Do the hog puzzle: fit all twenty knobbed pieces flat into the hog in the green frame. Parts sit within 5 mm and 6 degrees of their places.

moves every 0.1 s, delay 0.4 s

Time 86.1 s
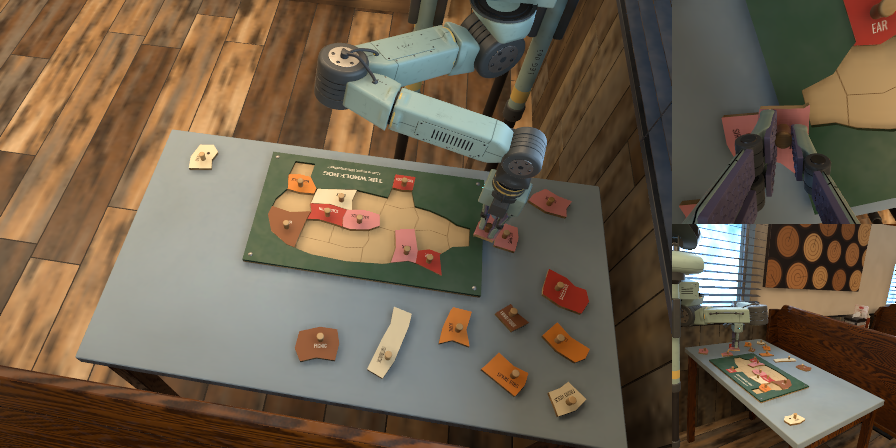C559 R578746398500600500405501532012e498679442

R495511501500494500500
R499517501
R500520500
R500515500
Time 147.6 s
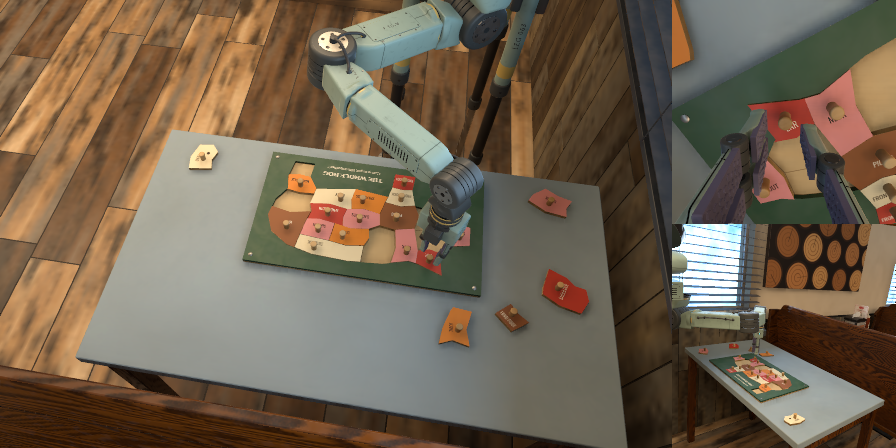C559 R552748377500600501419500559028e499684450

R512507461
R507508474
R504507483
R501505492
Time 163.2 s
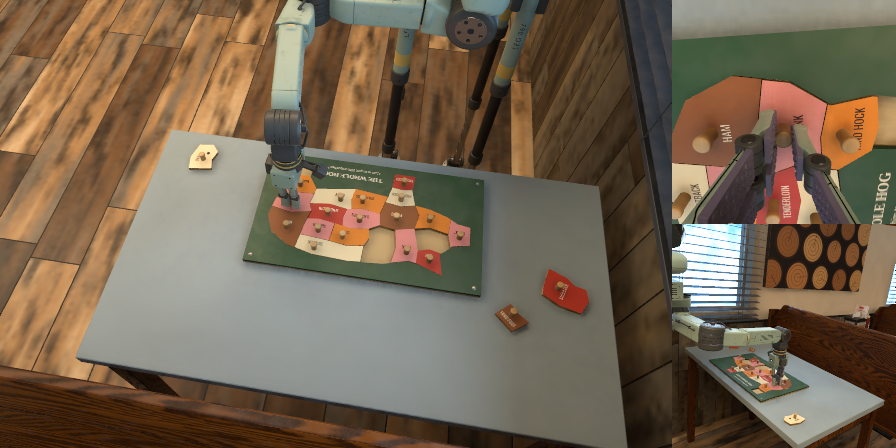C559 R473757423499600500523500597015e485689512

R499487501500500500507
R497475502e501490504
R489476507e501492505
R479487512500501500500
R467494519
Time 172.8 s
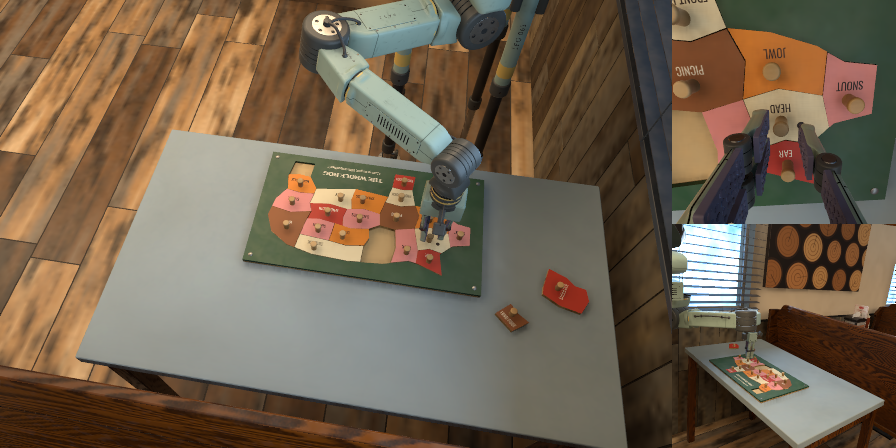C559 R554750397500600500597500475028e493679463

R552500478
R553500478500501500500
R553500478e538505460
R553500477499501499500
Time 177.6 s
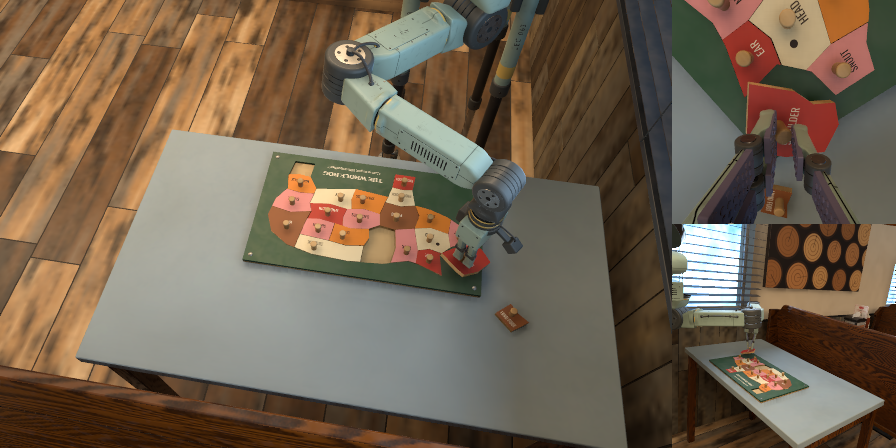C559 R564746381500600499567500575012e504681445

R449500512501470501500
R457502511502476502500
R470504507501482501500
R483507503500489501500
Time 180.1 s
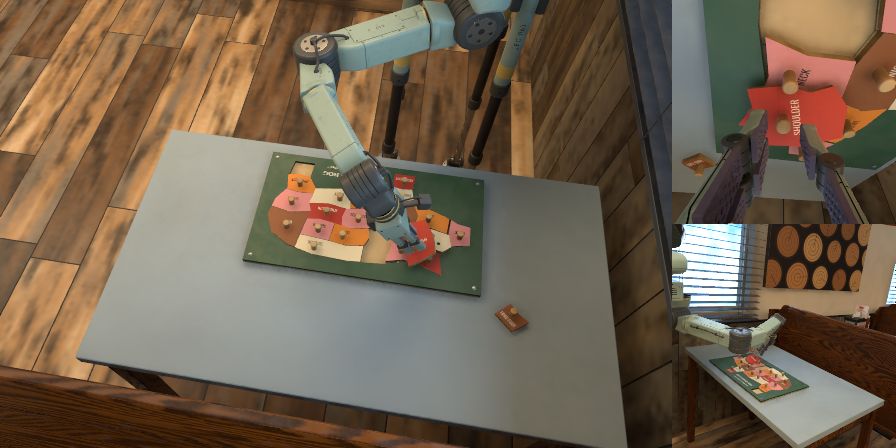C559 R539747389546589504492499600028e488701474

R501504500500500500500
hold
R500500500
R500500500500500500485
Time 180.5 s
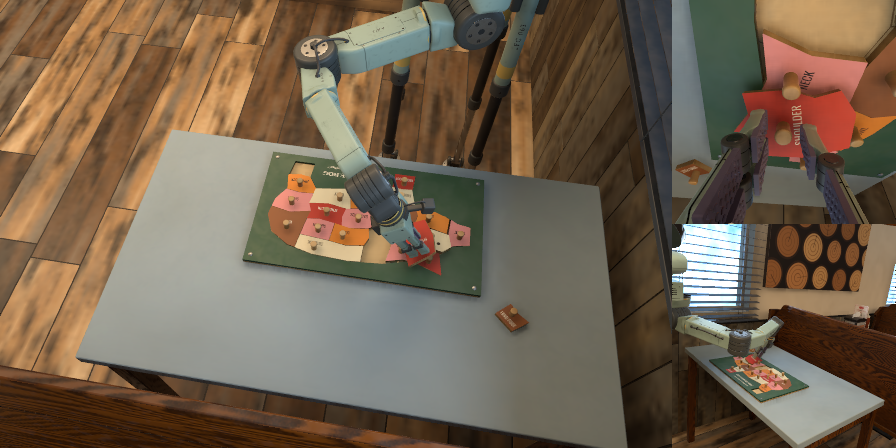C559 R542752390547588504493500600026e489704474

hold
R500500500
hold
hold
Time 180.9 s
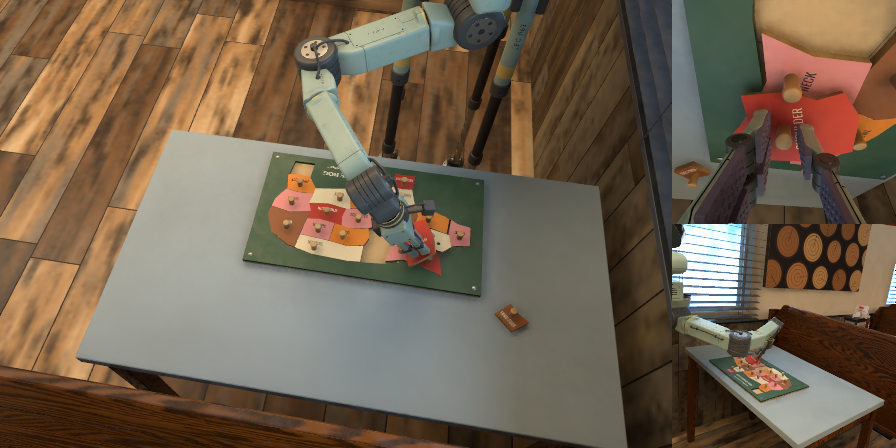C559 R542752390547588504493500600022e489704474

R500500500500500500495
hold
hold
R499491500
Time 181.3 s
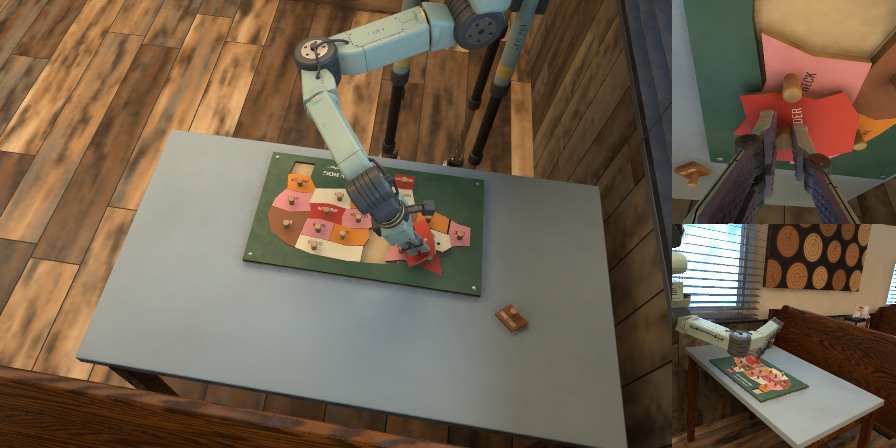C559 R542752390547588504493500600012e489704474

R495483501501502502500
R481482502502510514500
R466488502504517527500
R456494502503521533500
R455501503502521533500
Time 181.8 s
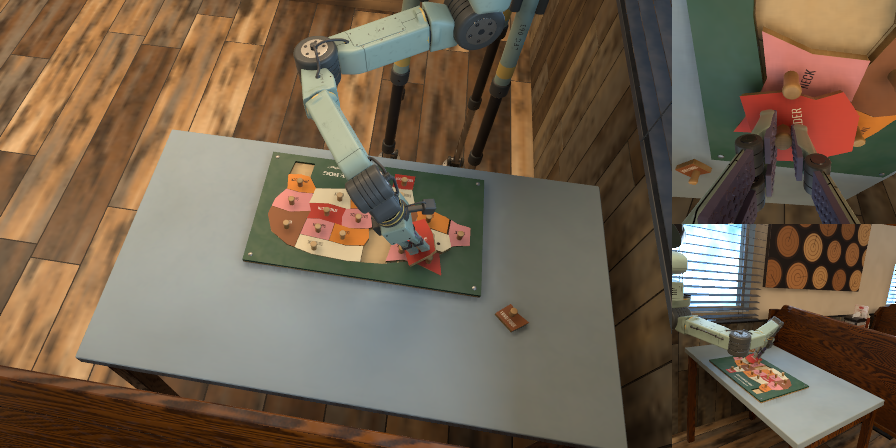C559 R542749390546589504494499600012e488702474

R472505502500515521500
R487510500500507509500
R495518500
R499521500500501500500
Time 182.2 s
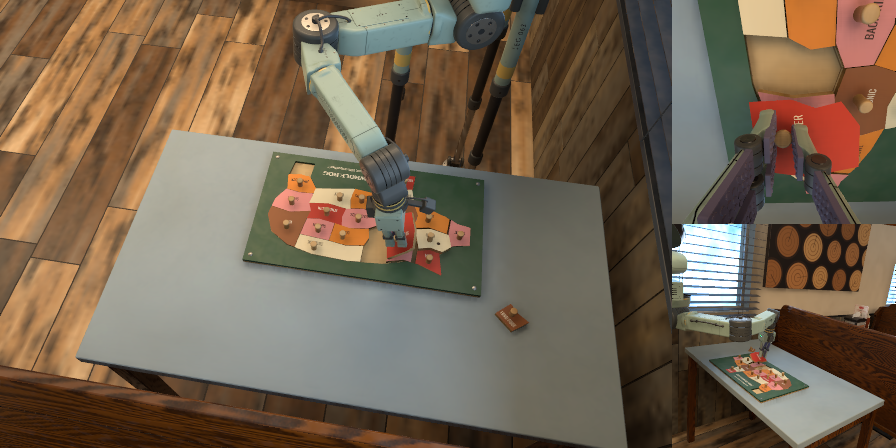C559 R526746391508600500522498598012e488683475

R500514500
hold
hold
hold
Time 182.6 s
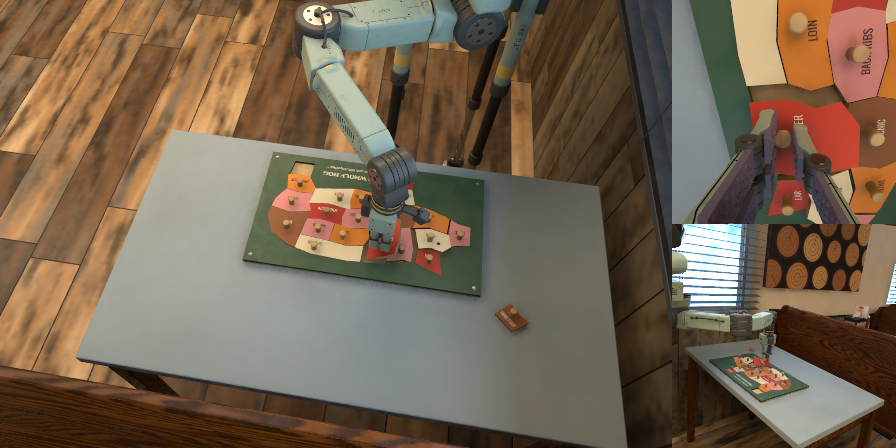C559 R523751391500600500528500596012e488682474

R500486499
R500473497
R498472488501500505500
R496481476501500510500
R495490461502499512500
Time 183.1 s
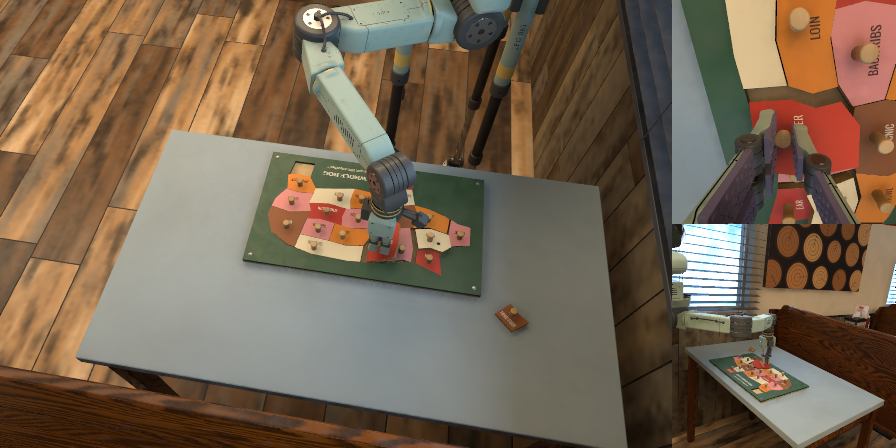C559 R523753391500600500528500596012e488683474

R493495452501499513500
R493498447501499513500
R493499449500499513500
R494501457500499514500
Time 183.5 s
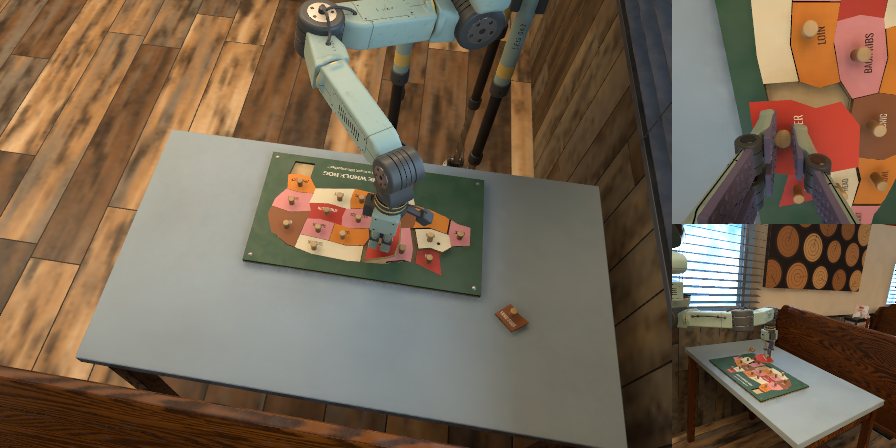C559 R522743384491600501528502596012e493676464

R495504467500499514500
R496512481500499514500
R497521491500500512500
R499532497500500508500
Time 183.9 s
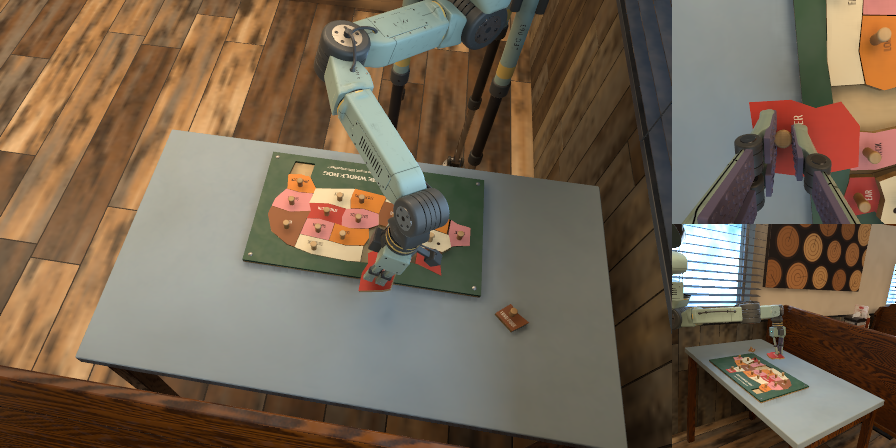C559 R519742363474596503527504596012e506674443

R500536499
R500525501
R500510501
hold
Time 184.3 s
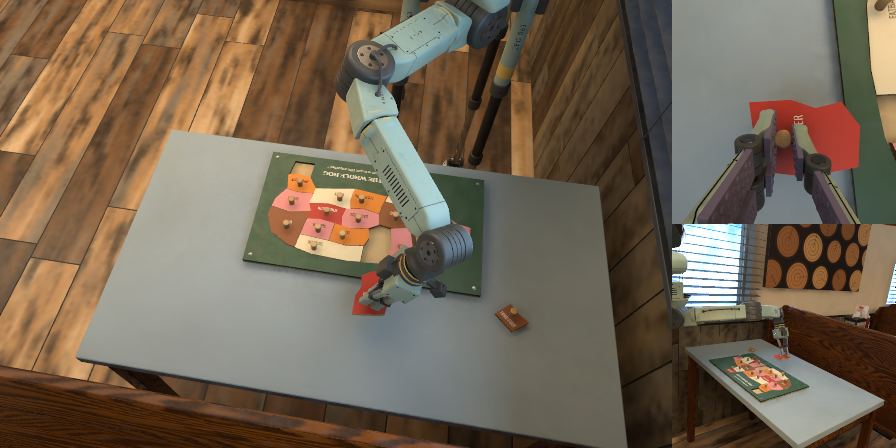C559 R517749355457590504525508596012e513678436

hold
hold
R500502500
R500504500
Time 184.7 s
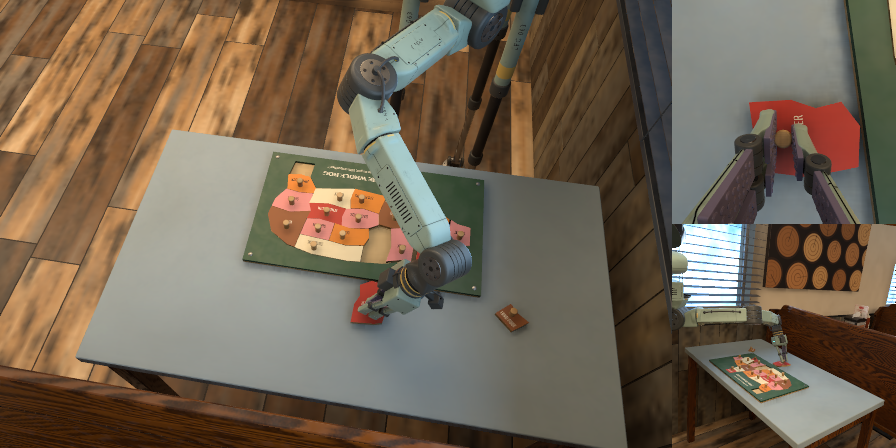C559 R517757356455589504525508596012e513681435

R500506500e499507500
R500504500
R500502500
R500500500
hold
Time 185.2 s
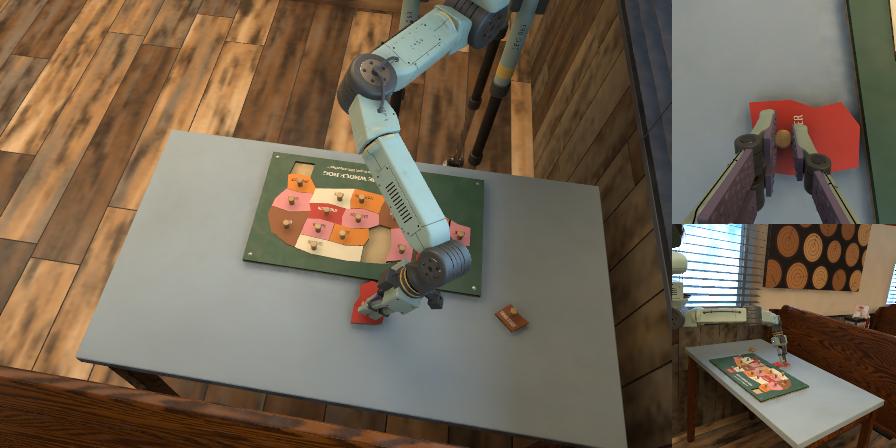C559 R517758356455589504525508596012e513682435

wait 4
R500500500500500500515
hold
hold
hold
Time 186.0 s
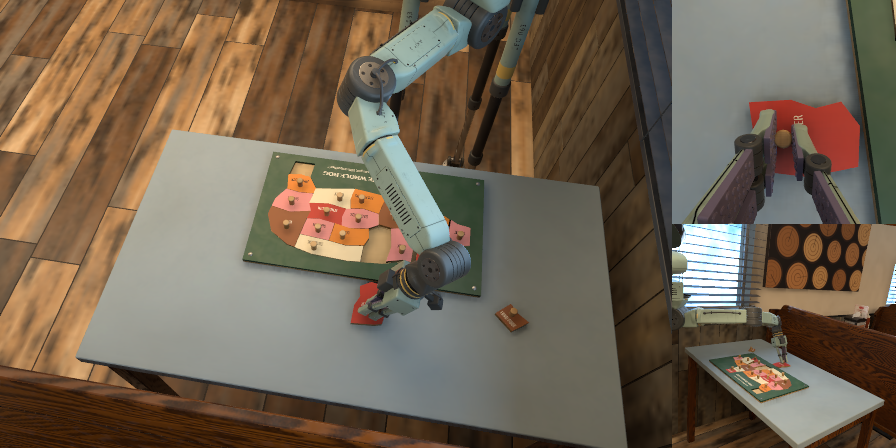C559 R517759356455589504525508596012e512683435

hold
hold
hold
hold
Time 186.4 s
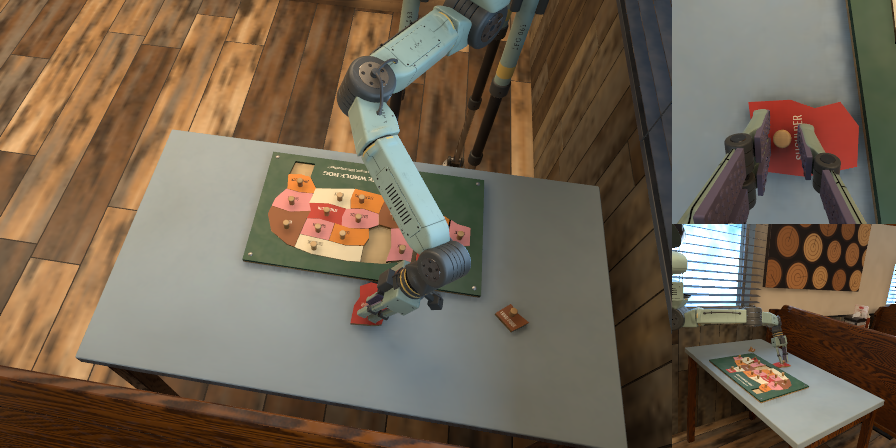C559 R517759356455589504525508596027e512683435

R499500500499500494500
R499500499499500487500
R498501500499500484500
R499501500499500484500
R499500500498500484500
R499500499498500484495
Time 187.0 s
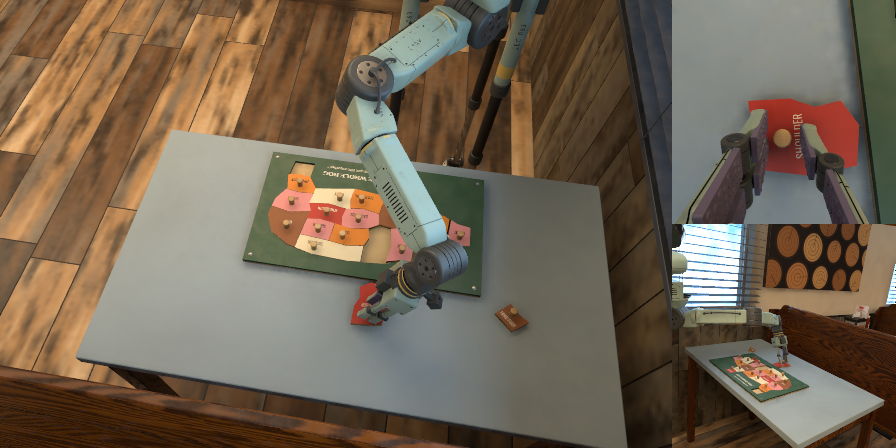C559 R517759356460592503525507596027e512683436

R499500500499500484500
R499500500499500485500
R499500500499500490500
hold
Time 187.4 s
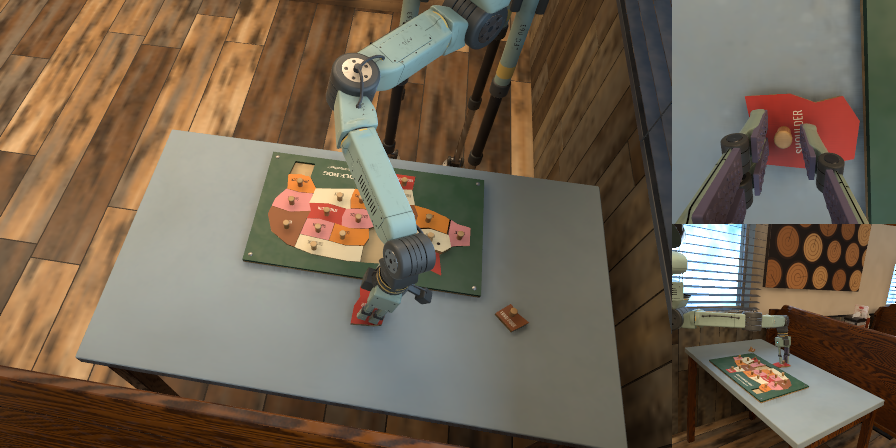C559 R517759355486599501527503596027e505687442

hold
R500500500500500500485
hold
hold
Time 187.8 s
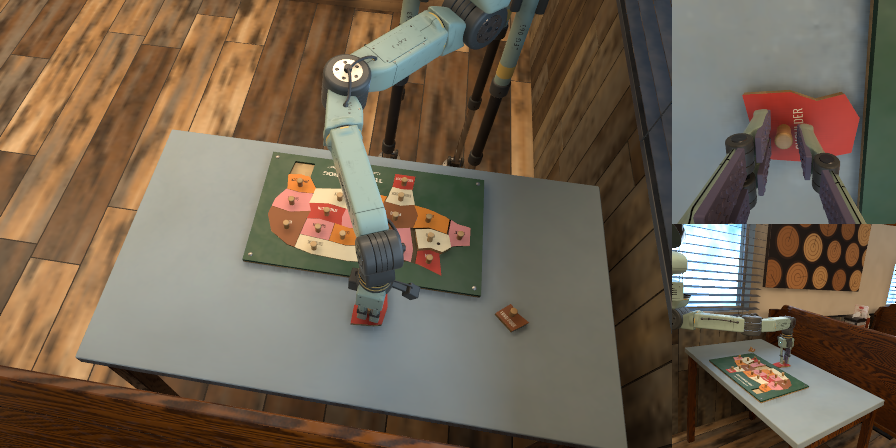C559 R516759355501600500527500596022e503690445

hold
hold
hold
R500500500500500500495
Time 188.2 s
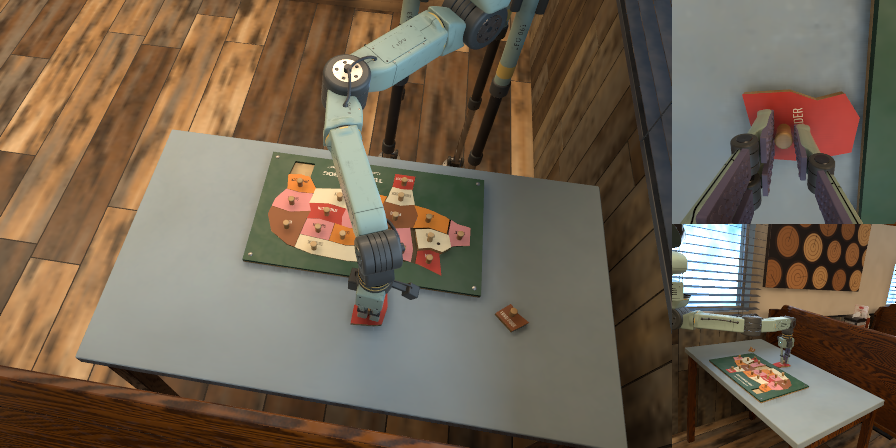C559 R516759355501600500527500596013e503690445

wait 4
R500485501
R501470503
R503468513
R504478524
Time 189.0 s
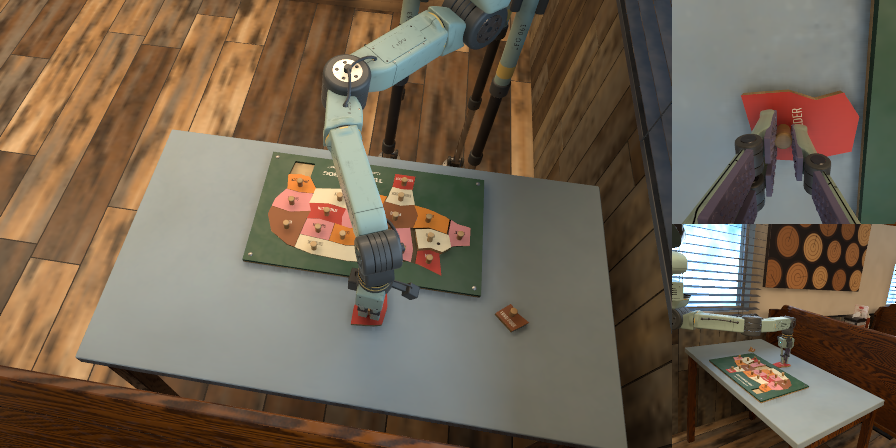C559 R516759355501600500527500596012e503690445

R506487538
R508492548501501500500
R509496554
R508499552
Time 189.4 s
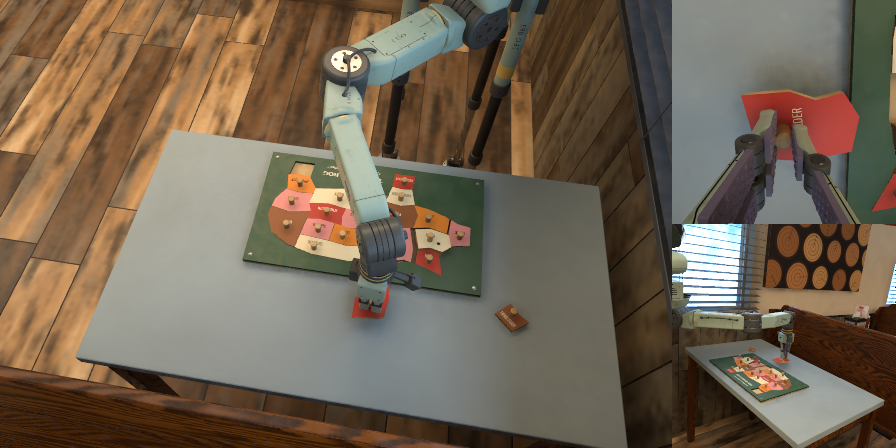C559 R517750357500600500527500596012e502685447

R507501543501501499500
R506503532
R504507519
R502512509
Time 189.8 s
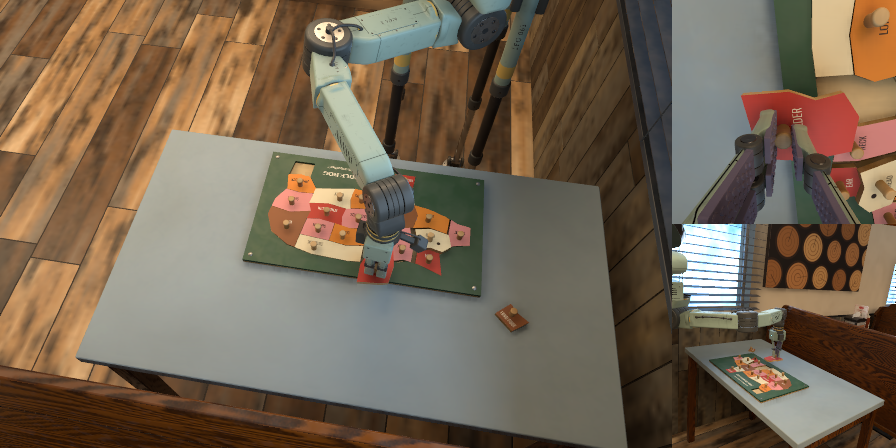C559 R521746379499600499528501596012e491681467

R500518502
R500521500
R500514500
hold
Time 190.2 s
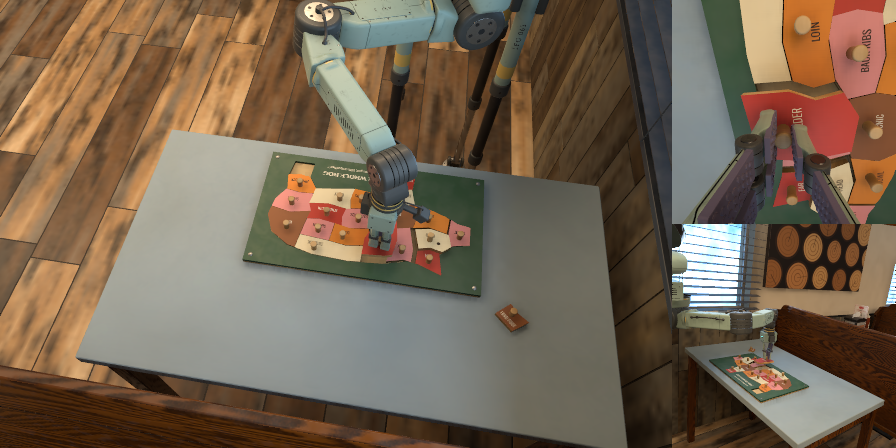C559 R523748391500600500528500596012e488681474

hold
hold
R500501500
R499502499
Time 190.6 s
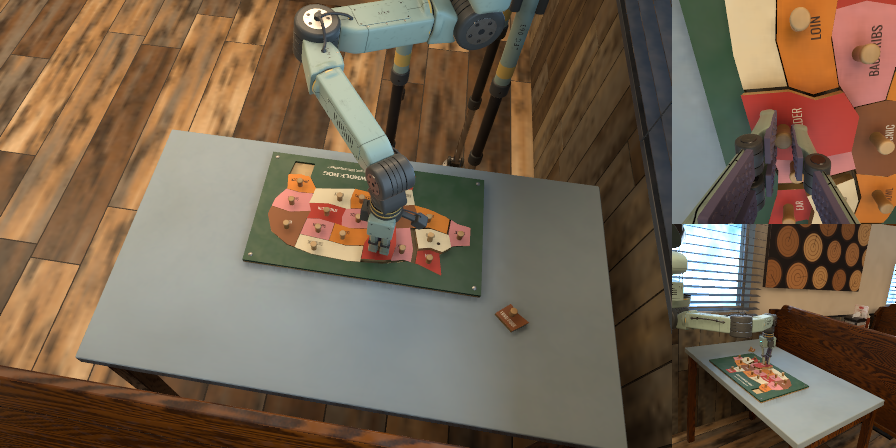C559 R523754391500600500528500596012e488684474

hold
R500500500
hold
hold
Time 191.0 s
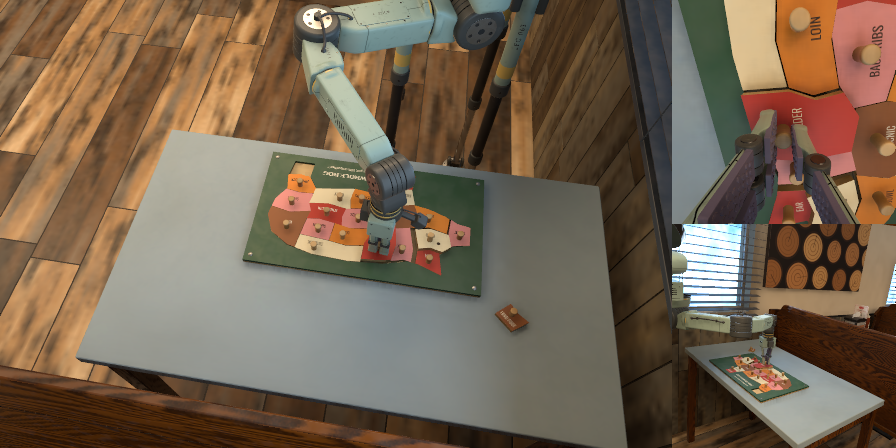C559 R523754391500600500528500596012e488684474

hold
hold
R500502500
R500505500
R500506500
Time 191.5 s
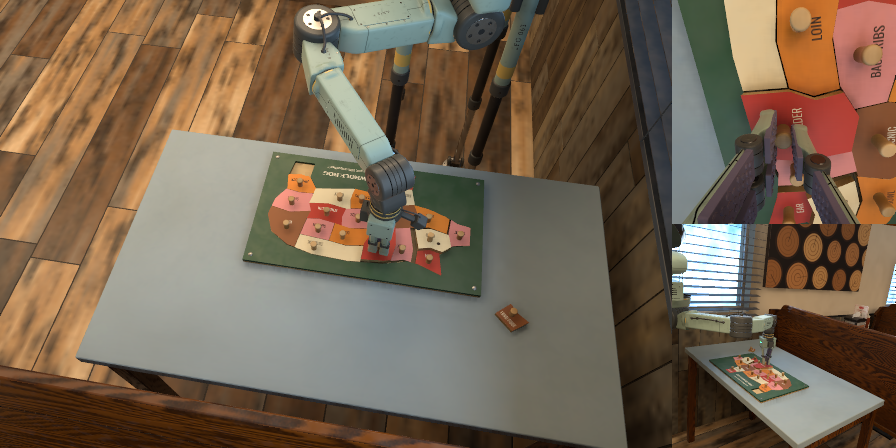C559 R523755391500600500528500596012e488684474

R500506500
R500500500
hold
hold
hold
